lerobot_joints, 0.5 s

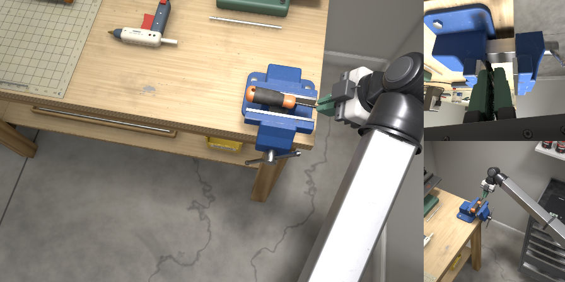R joints 61 103 358 378 31 -103 -99, 627 -1036 148, 43 27 -86, -69 71 -12, 5. Camera 473 -676 790, 32 -18 -93, -55 -83 -3
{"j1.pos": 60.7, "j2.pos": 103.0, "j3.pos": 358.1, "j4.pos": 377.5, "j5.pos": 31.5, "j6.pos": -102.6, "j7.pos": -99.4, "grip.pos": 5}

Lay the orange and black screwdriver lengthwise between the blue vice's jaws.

{"j1.pos": 60.7, "j2.pos": 100.5, "j3.pos": 356.8, "j4.pos": 375.9, "j5.pos": 31.3, "j6.pos": -102.5, "j7.pos": -104.2, "grip.pos": 0}
